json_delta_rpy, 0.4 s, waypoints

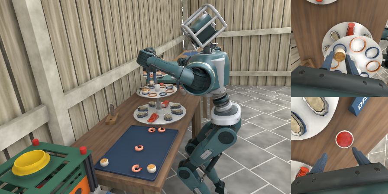R 276 -377 869, 1 2 -100, -70 -71 -2, 78. L 425 -67 1009, 1 0 -100, -99 17 -1, 37. Base. Camera -142 1332 1446, 39 -85 -35, -92 -38 -10

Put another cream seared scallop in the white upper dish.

{"left": {"position": {"x": -0.1, "y": 0.0, "z": -27.2}, "rotation": {"roll": -0.1, "pitch": -0.1, "yaw": -0.2}, "grip": 0.32}}
